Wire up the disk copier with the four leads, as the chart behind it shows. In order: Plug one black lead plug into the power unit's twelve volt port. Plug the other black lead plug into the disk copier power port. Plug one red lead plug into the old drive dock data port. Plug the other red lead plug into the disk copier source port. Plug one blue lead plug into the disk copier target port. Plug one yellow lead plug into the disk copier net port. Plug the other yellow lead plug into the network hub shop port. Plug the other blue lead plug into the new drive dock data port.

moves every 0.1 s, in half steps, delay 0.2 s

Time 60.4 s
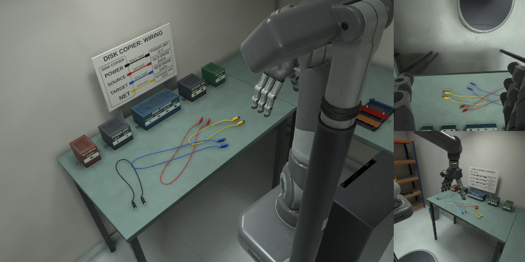C542 R560680494500600500421500439152t500408676i530590678m500590678r470590678e559577402

hold
Ri500503499r500503499
Ri500513494r500513494
Ri500520490r500520490
Ri500527483r500527483
Ri500521485r500521485
Ri500513490r500513490
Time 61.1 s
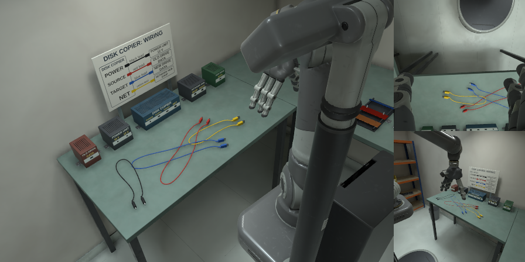C542 R560680494500600500421500439152t500407676i530611668m500590678r470611668e559577402

Ri500507494r500507494
hold
Rt500501500i500501499m500499500r500501499
R500504500t500509500m500491500
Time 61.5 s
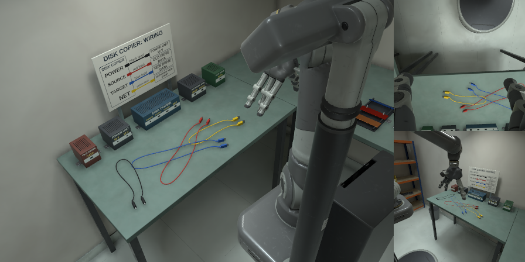C542 R560680494500600500421500439152t500407676i530624657m500590678r470624657e559577402

R500510500t500512500m500488500
Rt500511499m500489499
R500504500t500509499m500490499
Rt500507500m500489500
Rt500507500m500488500
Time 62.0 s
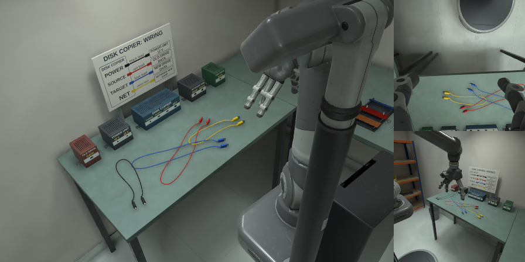C542 R560681495500600500421500439133t500420676i530625657m500576678r470625657e559577402

Rt500507500m500488500
Rt500507500m500488500 B500500497
Rt500508500m500488500 B500500488
Rt500508499m500488500 B500500476
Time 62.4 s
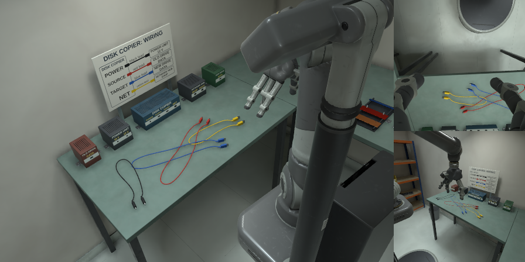C542 R560682495500600500421500439110t500428676i530625657m500562678r470625657e560577402

Rt500509499m500488496 B500500465
R503500499t500509500m500488491 B500500455
Rt500510500m500487484 B500500446
R502500501t500510500m500488486 B500500438
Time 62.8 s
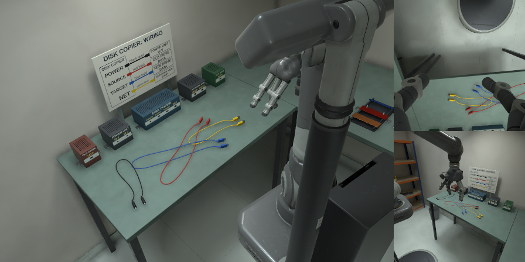C542 R569682495500600500416500446085t500437676i530625657m500546676r470625657e562577403

R502500501t500510500m500489492 B500500431
Rt500511493m500490497 B500500426
Rt500512488m500489499 B500500424
Rt500512485m500495500 B500500423
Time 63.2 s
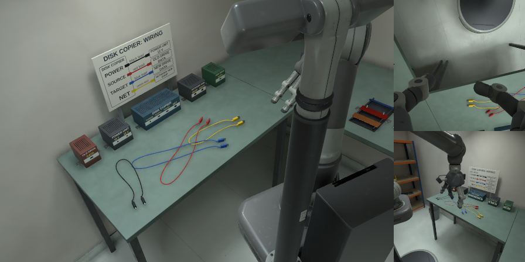C542 R592682492500600500407500464058t500449676i530625657m500530660r470625657e567577404

Rt500512488m500495500 B500500423
Rt500510493 B500500426
Rt500507497 B500500430
Rt500505500 B500500436
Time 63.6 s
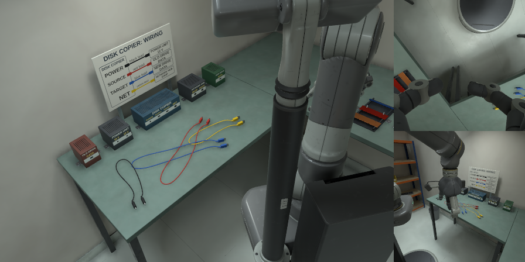C542 R618682484500600500401500486033t500465659i530625657m500522660r470625657e573577403

Rt500505500 B500500443
Rt500506500 B500500452
Rt500505500 B500500463
Rt500501500m500498500 B500500474
